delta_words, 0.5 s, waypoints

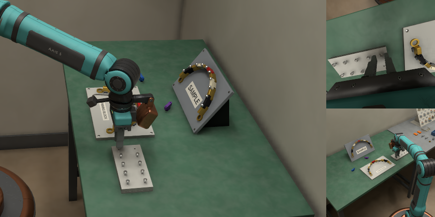R -47 975 1331, 0 100 0, -22 -1 97, 23. Camera 1027, 5 54 84, 100 -9 0

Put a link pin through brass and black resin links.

R right 1 down 2 away 1 tipaway 0
